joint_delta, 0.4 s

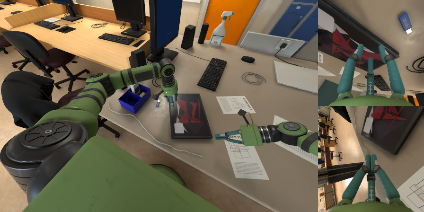R joints 93 54 -124 98 -24 51 -75, 405 -119 100, -23 79 -57, 91 -4 -41, 2. L joints 63 41 -66 94 75 -85 49, 511 157 78, 6 -20 -98, -1 98 -20, 43. Torso joints 647. Camera 115 35 587, 52 28 -81, 47 -88 0

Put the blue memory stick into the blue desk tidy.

R507503502503500505506498 L533577473525496412308507
